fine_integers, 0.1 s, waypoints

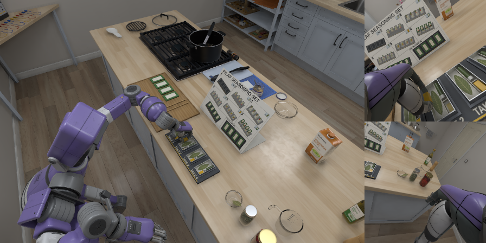R 414 -270 1170, 0 0 -100, 100 0 0, 96, tips 15 -12 123, 21 106 124, 4 106 125, -13 107 122. L 551 261 977, 1 0 -100, -87 -49 -1, 10, tips 15 -30 124, 16 -65 125, 6 -45 64, -10 -42 58. Base. Camera 539 -464 1953, 0 66 -75, 100 0 0
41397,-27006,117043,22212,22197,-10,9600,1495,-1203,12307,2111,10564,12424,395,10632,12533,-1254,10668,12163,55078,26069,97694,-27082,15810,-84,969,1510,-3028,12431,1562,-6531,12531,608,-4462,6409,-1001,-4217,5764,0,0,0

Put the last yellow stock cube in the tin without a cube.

41407,-27026,117017,22217,22192,0,9600,1492,-1200,12307,2112,10562,12425,393,10631,12533,-1256,10666,12164,54690,23923,97525,-27109,15899,17,0,1580,-3638,12307,1601,-6002,12369,607,-4465,6401,-998,-4178,5792,-10,0,1
